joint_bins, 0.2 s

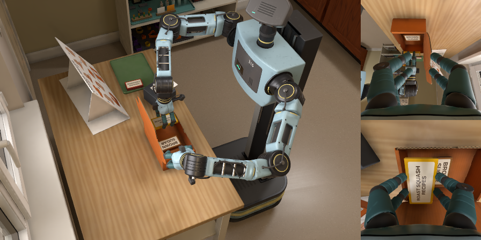R joints 94 21 -102 91 94 -80 -21, 473 -41 113, 0 -1 -100, -1 100 -1, 52, tips 18 -34 130, 19 35 131, -19 34 131, -19 -34 131. L joints 58 49 -36 78 107 -96 -155, 533 233 237, 0 -71 -70, 100 0 0, 35, tips 19 26 131, 19 -26 131, -19 -26 131, -19 26 131. Torso joints 663. Base. Camera 868 1011 1477, -26 -58 -77, -92 39 1

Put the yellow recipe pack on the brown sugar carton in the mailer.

125 107 130 110 129 127 131 86 128 128 128 128 128 128 128 128 128 128 128 128 128 128 128 128 128 128 128 81 128 128 128 128 128 128 128 128 128 128 128 128 128 128 128 128
